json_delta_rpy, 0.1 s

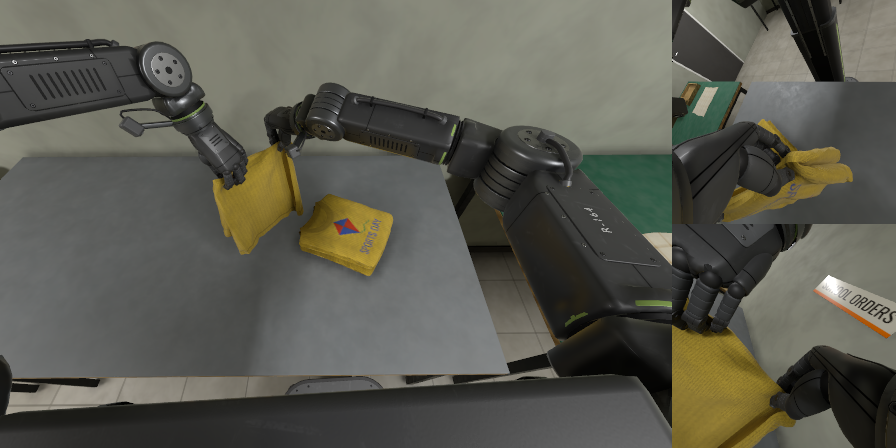R 618 102 300, 25 24 -94, 62 70 34, 0, tips 14 32 104, 18 45 106, 3 44 106, -11 38 102, -23 40 92. L 515 203 301, 23 24 -94, 52 79 32, 2, tips 12 -36 103, 20 -51 105, 3 -50 104, -11 -48 103, -23 -48 91. Base. Head -3 55. Camera 127 -3 684, 57 -3 -82, -5 -100 0

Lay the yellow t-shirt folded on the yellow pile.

{"right": {"position": {"x": 5.8, "y": -1.7, "z": -1.3}, "rotation": {"roll": -0.4, "pitch": -0.5, "yaw": 0.9}}, "left": {"position": {"x": 3.7, "y": -3.3, "z": -0.8}, "rotation": {"roll": -0.1, "pitch": 0.0, "yaw": 0.8}, "grip": 0.00}}
